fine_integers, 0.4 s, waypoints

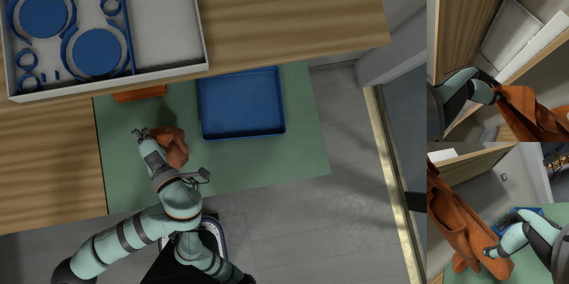R 463 -90 288, 85 45 -26, 47 -88 0, 50, tips 12 8 104, 17 71 105, 3 71 105. L 597 -61 571, 58 27 -77, -70 -32 -64, 0, tips 13 -41 102, 18 -48 106, 3 -45 103. Base. Camera 479 -200 1244, 11 -2 -99, -17 -98 0
46328,-8994,28827,-22190,-5486,-16930,5008,1239,796,10438,1741,7064,10510,338,7065,10537,59729,-6078,57086,-21173,13523,-4878,0,1298,-4088,10165,1792,-4784,10559,270,-4513,10296,0,0,0

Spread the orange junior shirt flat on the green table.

47733,-7128,27589,-21808,-5832,-16818,4232,1243,1495,10436,1742,6758,10510,338,6765,10537,59728,-6073,57103,-21176,13516,-4877,0,1711,-6671,8514,1609,-2395,9242,377,-3736,9901,-11,-3,-1
